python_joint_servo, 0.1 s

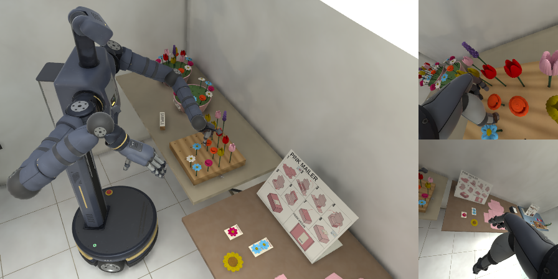R joints 93 107 -50 120 -79 91 -163, 329 -461 496, 0 0 -100, 100 0 0, 96, tips 15 -12 123, 21 106 124, 4 106 125, -13 107 122, -28 104 102. L joints 63 13 -88 77 37 -105 129, 559 99 91, 0 0 -100, -42 -91 0, 38, tips 15 -10 125, 15 -83 126, 7 -44 74, -10 -40 66, -21 -39 59. Torso joints 819. Base. Camera 486 -1147 1321, 4 71 -70, 100 0 7
right.servo_j([1.620, 1.867, -0.881, 2.098, -1.372, 1.585, -2.851])
right.gripper.move(0.096)
right.move_thumb(0.015, -0.012, 0.123)
right.move_index(0.021, 0.106, 0.124)
right.move_middle(0.004, 0.106, 0.125)
right.move_ring(-0.013, 0.107, 0.122)
right.move_little(-0.028, 0.104, 0.102)
left.servo_j([1.098, 0.229, -1.536, 1.348, 0.646, -1.830, 2.258])
left.gripper.move(0.038)
left.move_thumb(0.015, -0.010, 0.125)
left.move_index(0.015, -0.083, 0.126)
left.move_middle(0.007, -0.044, 0.074)
left.move_ring(-0.010, -0.040, 0.066)
left.move_little(-0.021, -0.039, 0.059)
torso.move(0.819)
base.move(0.000, 0.000, 0.000)

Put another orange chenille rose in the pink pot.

left.servo_j([1.092, 0.227, -1.537, 1.340, 0.641, -1.822, 2.259])
left.move_thumb(0.015, -0.011, 0.125)
left.move_middle(0.007, -0.043, 0.074)
